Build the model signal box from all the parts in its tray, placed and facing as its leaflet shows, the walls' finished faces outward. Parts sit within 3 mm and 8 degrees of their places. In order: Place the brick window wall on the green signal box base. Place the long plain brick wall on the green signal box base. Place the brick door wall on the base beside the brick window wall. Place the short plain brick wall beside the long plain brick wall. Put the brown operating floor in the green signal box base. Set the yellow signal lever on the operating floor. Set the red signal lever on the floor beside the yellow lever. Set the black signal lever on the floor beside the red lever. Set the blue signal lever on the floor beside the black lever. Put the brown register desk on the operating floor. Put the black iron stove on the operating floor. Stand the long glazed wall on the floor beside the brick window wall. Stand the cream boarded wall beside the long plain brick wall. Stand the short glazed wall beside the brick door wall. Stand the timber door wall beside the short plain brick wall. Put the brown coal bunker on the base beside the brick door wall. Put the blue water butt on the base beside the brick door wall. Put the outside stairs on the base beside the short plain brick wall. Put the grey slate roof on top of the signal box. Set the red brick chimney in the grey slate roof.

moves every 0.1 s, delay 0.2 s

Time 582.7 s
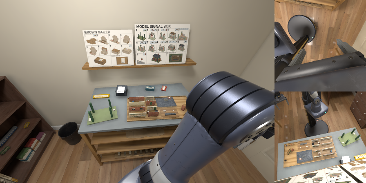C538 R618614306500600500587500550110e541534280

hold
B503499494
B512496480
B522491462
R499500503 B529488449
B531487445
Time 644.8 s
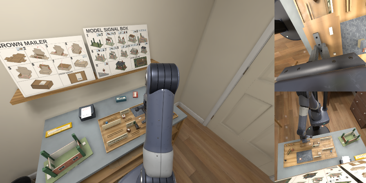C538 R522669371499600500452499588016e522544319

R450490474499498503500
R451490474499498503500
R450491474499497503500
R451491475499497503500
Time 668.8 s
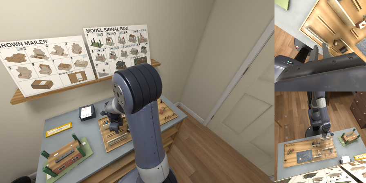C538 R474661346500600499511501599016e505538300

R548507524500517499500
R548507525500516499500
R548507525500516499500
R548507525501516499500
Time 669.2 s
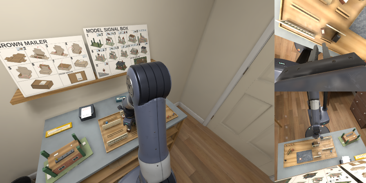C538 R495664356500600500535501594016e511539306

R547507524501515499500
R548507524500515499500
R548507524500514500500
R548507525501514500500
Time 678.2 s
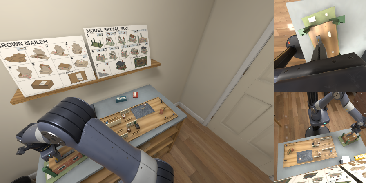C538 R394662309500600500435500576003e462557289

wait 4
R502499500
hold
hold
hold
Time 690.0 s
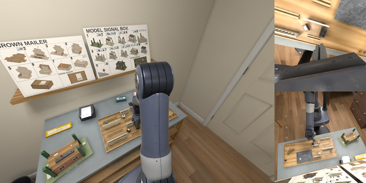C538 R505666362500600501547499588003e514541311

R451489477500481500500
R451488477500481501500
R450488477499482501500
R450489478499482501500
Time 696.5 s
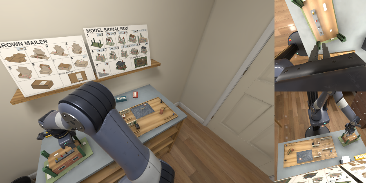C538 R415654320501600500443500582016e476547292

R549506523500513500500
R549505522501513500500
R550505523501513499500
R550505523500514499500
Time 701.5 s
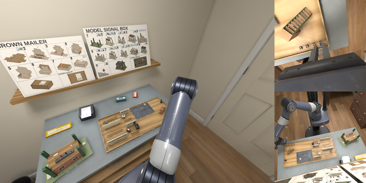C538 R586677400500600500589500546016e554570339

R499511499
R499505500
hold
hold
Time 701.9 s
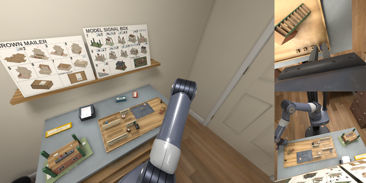C538 R586684400500600500588500547016e555573341

R500499499
R500499499500500500483
hold
hold
hold
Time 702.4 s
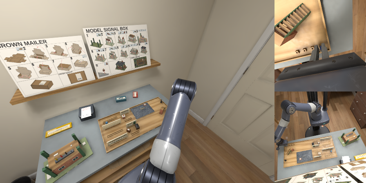C538 R586685400500600500588500547007e556573341

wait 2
R500492499
R498486499
R493485496500499500500
R485489492500498500500
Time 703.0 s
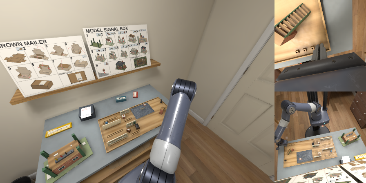C538 R586684400500600500588500547003e555573341

R472490486500495500500
R461490481500492500500
R455490478500490500500
R453490477499489501500
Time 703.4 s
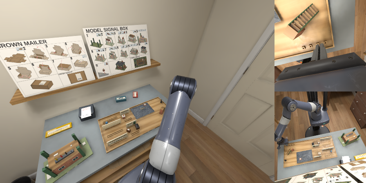C538 R580678397500600501586500550003e551566338

R452490476499489501500
R451490476500488500500
R452490476500487500500
R451489476500486501500
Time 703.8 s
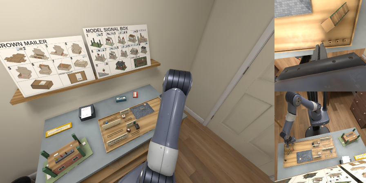C538 R559674388500600500577500563003e540556331

R451489477500486501500
R451490476499486500500
R451490476499485500500
R452490477500484501500
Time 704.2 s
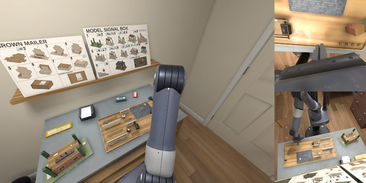C538 R538670378500600501563499577003e529547323

R453490477500484501500
R452490477500484501500
R452490477500484500500
R452490477499484500500
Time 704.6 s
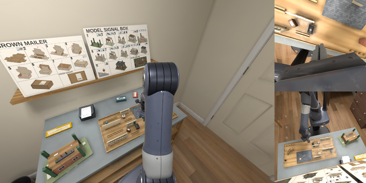C538 R517666369500600500544500590003e519542314

R452490477499484501500
R452490478500484501500
R452490478500484501500
R452490478499484501500
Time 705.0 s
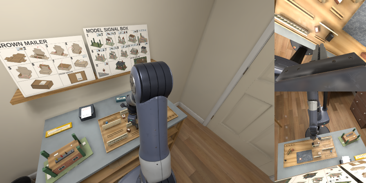C538 R496662359501600500521500598003e512539306

R452490478499484501500
R451490478500483500500
R452490478500484500500
R451490478499485501500
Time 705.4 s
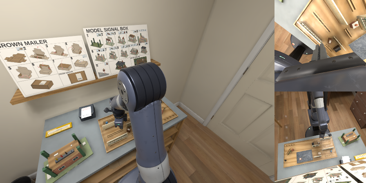C538 R475657349500600500496500600003e505538299

R451490478499485501500
R452490478500485501500
R451490478500486501500
R452490478499487500500
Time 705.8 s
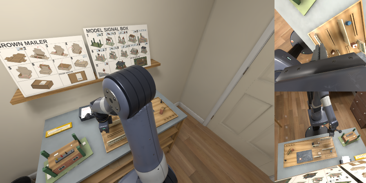C538 R454653340501600500473500596003e499538296

R451490478499487500500
R452490478500487501500
R453491478500487501500
R453493478500486501500
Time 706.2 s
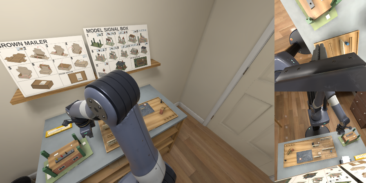C538 R432649330501600500454501589003e490540293

R455502479500489501500
R462512482499492500500
R473525487
R483533492500499501500
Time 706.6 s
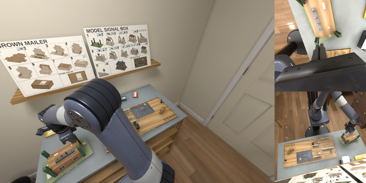C538 R412647320500600500438500578003e479545291

R493529496
R499520499
R501510500
R501503500
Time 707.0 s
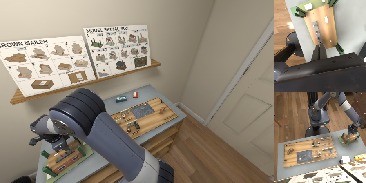C538 R403659316500600500435500576003e469552292

R501500500
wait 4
R502499500
hold
R502499501
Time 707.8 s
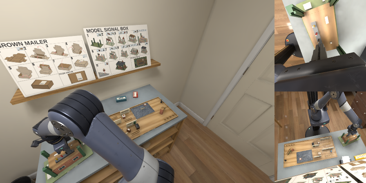C538 R403662316500600500435500576003e467553293

hold
hold
R501500500
R501502500
R502504500
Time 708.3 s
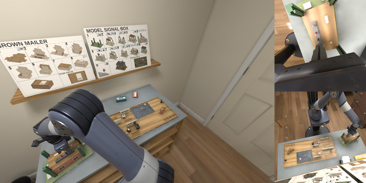C538 R403662317500600500435500576003e467553293

R502504500
R501504500
R501504500
R501504499
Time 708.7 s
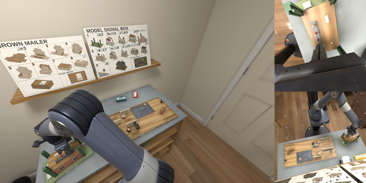C538 R403663317500600500435500576003e467554293

R502504500
R502503500
R501503500
R501504500
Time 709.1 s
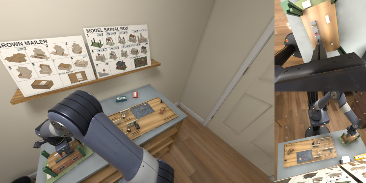C538 R403665317500600500435500576003e466554293

hold
hold
R501500500500500500510
hold
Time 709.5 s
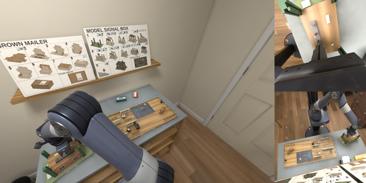C538 R403667317500600500435500576003e465555294

hold
hold
hold
hold
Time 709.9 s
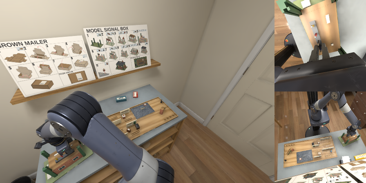C538 R403667317500600500435500576013e465555294

R501498500
R501492500
R501486500
R501481500
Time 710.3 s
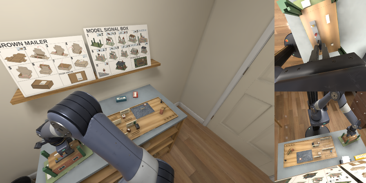C538 R403667317500600500435500576013e465555294

R501480500
R501481500
R503484501500500500515
R509484504500501500500
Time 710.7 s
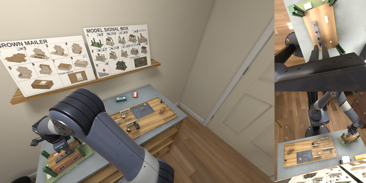C538 R403659317500600500435500576013e468552292

R518486509500503500500
R529494515500508500500
R538502519500512500500
R544506522500515500500
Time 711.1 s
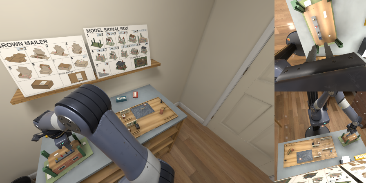C538 R409653319500600500438500578028e473549292

R545507523500517500500
R547508524500518500500
R547508524500518500500
R546507524500519499500
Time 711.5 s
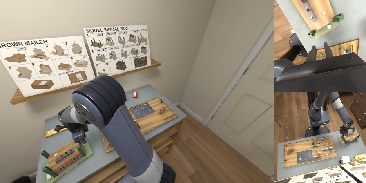C538 R427656329500600500458500591028e482544295

R546507524500520499500
R547508524501521500500
R546508524501520500500
R546507524500520499500
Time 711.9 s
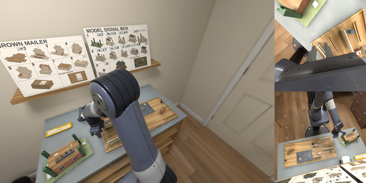C538 R447660339500600499486501599028e491542299

R547507524500519499500
R546508524500518500500
R546509524500517500500
R544511523501517499500
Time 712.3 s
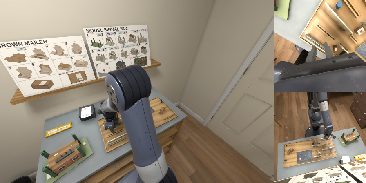C538 R467663350500600500515500599028e498541304

R541515521501516499500
R530523516500509500500
R520529510
R510526505
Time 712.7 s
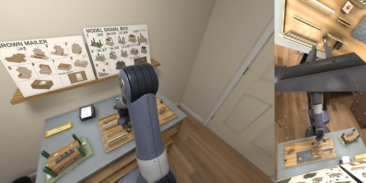C538 R485669359500600500538500592028e504542311

R504518502501500499500
R501509500
R500503499
hold
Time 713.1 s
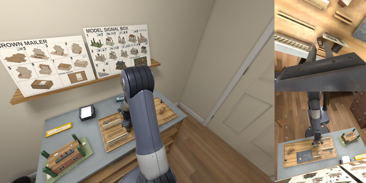C538 R489679361500600500539500592028e504547320

hold
R501500500
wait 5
R500500499
hold
hold
hold
R499503501
R498507502
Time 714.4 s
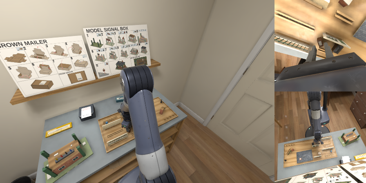C538 R489680361500600500539500592028e503548321

R498512502
R499515501
R500514500
R500509500
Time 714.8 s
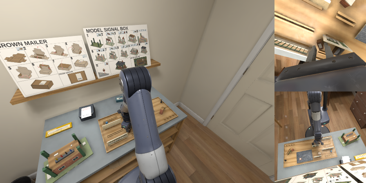C538 R488684362500600500539500592028e502550323

R500504500
hold
hold
hold
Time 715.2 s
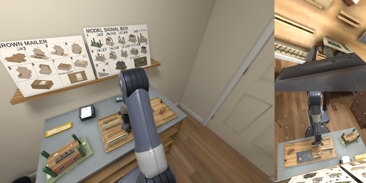C538 R488687362500600500539500592028e501553327

R501500499500500501492
hold
R501499500500500500492
R500499500500500500492
hold
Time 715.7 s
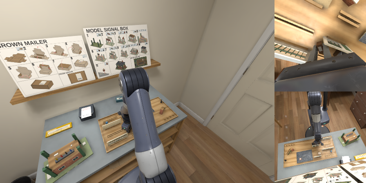C538 R488687362499600500539500592020e501553327

R501500499500500500493
hold
R501500499500500500493
R500500500
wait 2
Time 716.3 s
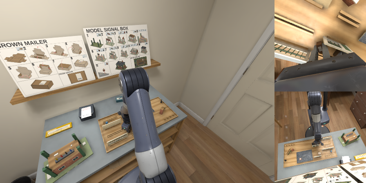C538 R488687362500600500539500592016e501553327

hold
R501493500
R501486500
R500483499
R500483499
R497479499
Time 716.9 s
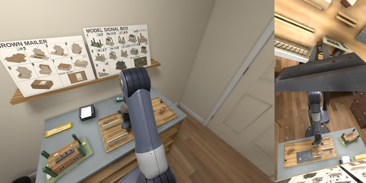C538 R488684362500600500539500592016e502551325

R493474496
R482473491500496500500
R470476485500492500500
R460481481500489500500
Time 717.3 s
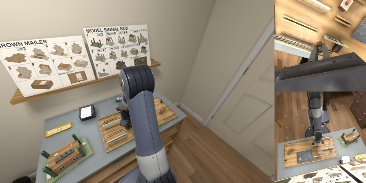C538 R485674361500600500539500592016e503546318

R455486478500488500500
R452489477499486500500
R453489477499485500500
R453489477499484501500
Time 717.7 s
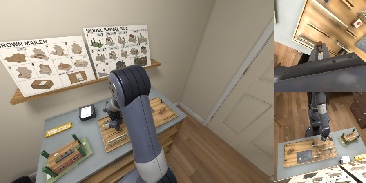C538 R467666352500600500523499597016e499543308

R452489478500484501500
R451489478500483501500
R453489477500483501500
R453489477499483500500
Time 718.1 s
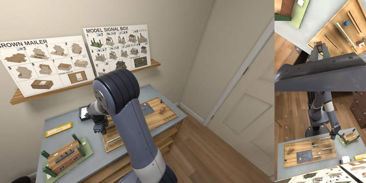C538 R446662343500600500499500600016e491543303

R452489477499482500500
R452489477500482501500
R453489478500483501500
R452488478500484500500
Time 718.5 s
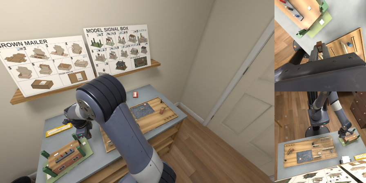C538 R425657333501600500472500596016e482545298

R452489477500484500500
R452489477500484501500
R453492478499485501500
R456500479499487501500
